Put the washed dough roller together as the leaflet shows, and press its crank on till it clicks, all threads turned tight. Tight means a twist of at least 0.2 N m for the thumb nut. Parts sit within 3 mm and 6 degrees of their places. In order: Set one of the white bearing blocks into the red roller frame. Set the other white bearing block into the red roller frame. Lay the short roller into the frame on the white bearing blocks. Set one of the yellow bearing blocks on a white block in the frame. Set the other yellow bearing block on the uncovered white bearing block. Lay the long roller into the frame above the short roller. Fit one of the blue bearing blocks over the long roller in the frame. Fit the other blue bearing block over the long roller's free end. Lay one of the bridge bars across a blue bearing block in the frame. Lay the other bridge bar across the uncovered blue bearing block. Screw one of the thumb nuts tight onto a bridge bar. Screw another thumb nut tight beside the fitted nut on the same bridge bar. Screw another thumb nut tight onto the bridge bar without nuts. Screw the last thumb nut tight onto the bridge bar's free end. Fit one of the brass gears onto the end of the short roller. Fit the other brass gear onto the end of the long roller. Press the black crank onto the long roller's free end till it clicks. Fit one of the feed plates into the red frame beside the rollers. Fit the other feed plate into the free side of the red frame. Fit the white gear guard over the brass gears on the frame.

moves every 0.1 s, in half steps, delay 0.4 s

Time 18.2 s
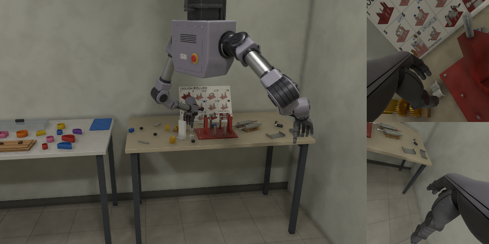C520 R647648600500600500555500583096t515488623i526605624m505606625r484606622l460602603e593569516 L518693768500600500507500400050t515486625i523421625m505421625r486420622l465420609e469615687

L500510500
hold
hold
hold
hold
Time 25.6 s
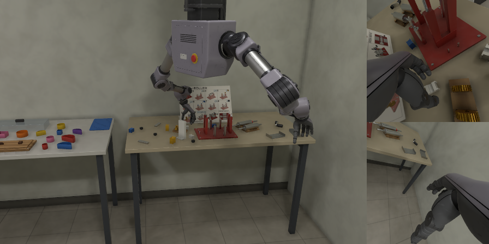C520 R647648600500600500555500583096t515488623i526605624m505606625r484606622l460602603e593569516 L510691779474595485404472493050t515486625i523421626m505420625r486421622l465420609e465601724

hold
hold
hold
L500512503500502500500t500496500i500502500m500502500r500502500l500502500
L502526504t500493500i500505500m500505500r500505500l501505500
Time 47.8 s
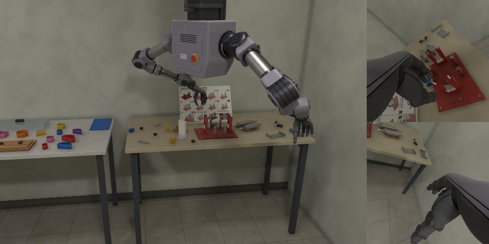C520 R647648601500600500555500583096t515488623i526605624m505606625r484606622l460602603e594569517 L532648755501600500404501471031t515476624i523430625m505430625r487430621l467429609e436569727

B522536564
B525540571
B526543576
B527546580
B527547582
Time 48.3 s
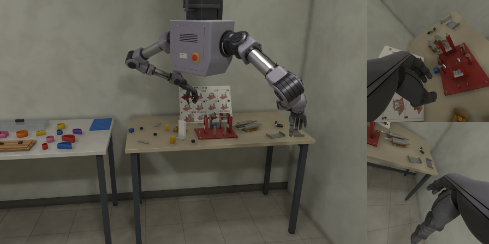C520 R649648628500600500544500590096t515488623i526605624m505606625r484606622l460602603e606569538 L515648766500600501409501459031t515476624i523430625m505430625r487430621l467429609e423569727

B528548585
B528546582
B527545579
B526543576
B523539568
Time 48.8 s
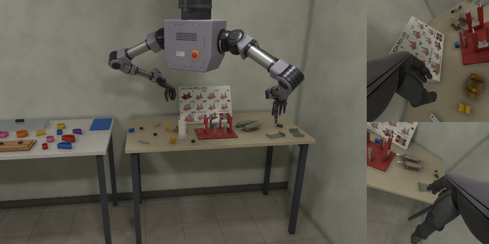C520 R640648688500600500518500598096t515488623i526605624m505606625r484606622l460602603e624569590 L474648784500600501424501435031t515476624i523430625m505430625r487430621l467429609e396569721

B521534560
B517528550
B514522540
B510516529
B506509517
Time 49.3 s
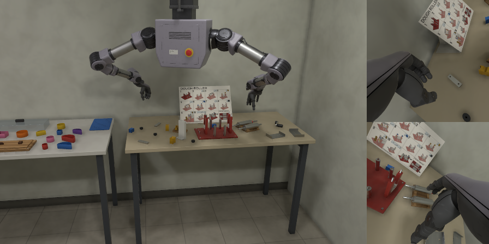C520 R616648743500600500490500600096t515488623i526605624m505606625r484606622l460602603e627569644 L429648790500600501444501417031t515476624i523430625m505430625r487430621l467429609e372569708

hold
hold
hold
hold
hold
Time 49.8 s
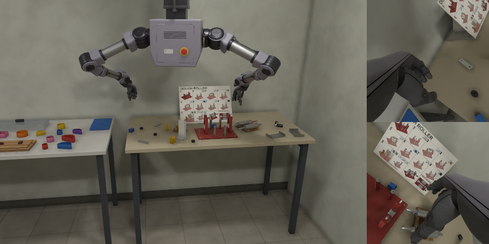C520 R599648766500600500477500597096t515488623i526605624m505606625r484606622l460602603e623569669 L408648789500600501455501410031t515476624i523430625m505430625r487430621l467429609e362569700

hold
R519518506500498500500t500502501i500498501m500497500r500497500l500498501
R540540513500494500500t500506501i499494501m500494500r501494500l501496502
R563562521500488500500t500509501i499491501m500491500r501491500l501494503
R576572525500484500500t500510501i499491500m500490500r501490500l501494503
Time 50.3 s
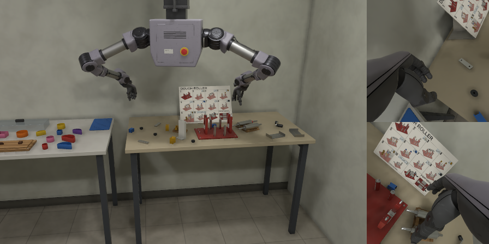C520 R599648766500600500477500597096t515488623i526605624m505606625r484606622l460602603e623569669 L408648788500600501455501410031t515476624i523430625m505430625r487430621l467429609e362569700

R584582526500480498500t500510500i499491500m500489500r501490500l501494503
R582584527500478498500t500510500i499490500m500489500r501490500l502493503
R573584524500478500500t500511500i499490500m500490500r501490500l502492502
R569586522502480500500t500504500i500499500m500499500r500495500l502493501
R548578516502486498500t501519499i499492500m500495500r500495500l501493500
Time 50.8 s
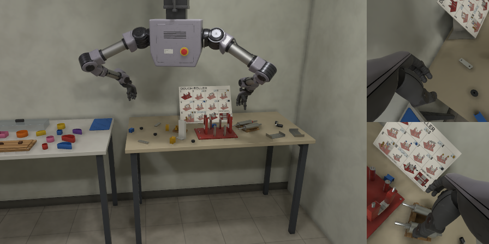C520 R610659769500600500470500596084t515497624i525595626m505597625r485596622l462596606e618579672 L408648788500600501455501410031t515476624i523430625m505430625r487430621l467429609e362569699

R529564509500492498500t500501500i500498500m500497500r500498500l500499500
R512544503t499500500i500497500m500495500r500497500l500498500
R506528501500498498500t499495500m500498500
Ri500499500r500499500
hold
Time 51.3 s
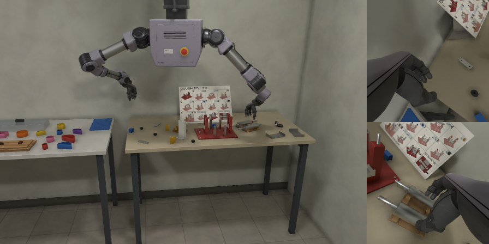C520 R628680775499600501455499589057t516513625i524584626m505585625r486584622l464584609e610596690 L408648788500600501456501410031t515476624i523430625m505430625r487430621l467429609e362569699

hold
hold
hold
hold
R502500498
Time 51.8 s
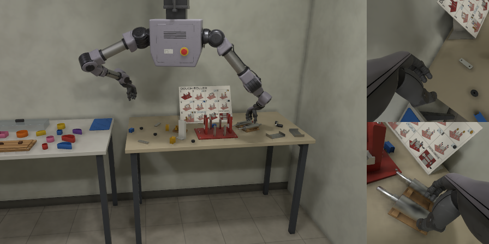C520 R630687776500600500453500588053t515513624i524581626m505581625r486581622l465582609e607600695 L408648788500600501455501410031t515476624i523430625m505430625r487430621l467429609e362569700

hold
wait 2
R498518500
R498536502
R496546502
R498540500500502500500
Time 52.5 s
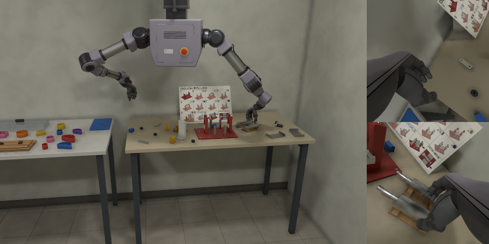C520 R630687776500600500453500588053t515513624i524581626m505581625r486581622l465582609e607600695 L408648788500600501455501410031t515476624i523430625m505430625r487430621l467429609e362569700

R500532498
R500526500
hold
hold
hold
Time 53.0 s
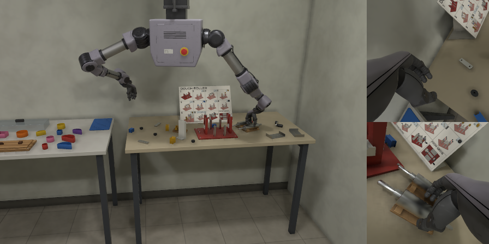C520 R630695776500600500453500588053t515513624i524581626m505581625r486581622l465582609e603603701 L408648788500600501455501410031t515476624i523430625m505430625r487430621l467429609e362569700

hold
Rt500501500i500498500m500498500r500498500l500498500
Rt500505500i500495500m500495500r500495500l501495500
Rt500508500i499492500m500492500r501492500l502492500
Rt500510500i499490500m500490500r501490500l502490500
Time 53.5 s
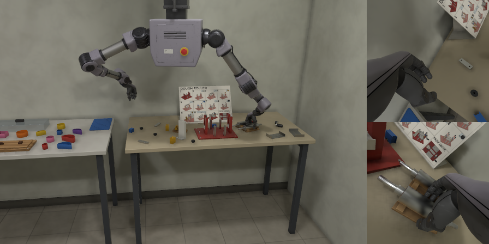C520 R630698776500600500454500589053t515513624i524581626m505581625r486581622l465582609e602604704 L408648788500600501455501410031t515476624i523430625m505430625r487430621l467429609e362569700

Rt500510500i499494500m500495500r500495500l501495500
Rt500498500r500495500l501495500
Rt501516496i499491497m500496498r500497499l501495500
Rt503533489i499482495m500491497r500495499l501496500
Rt505545481i498477492m500488496r500493498
R500496500i498477492l500497500
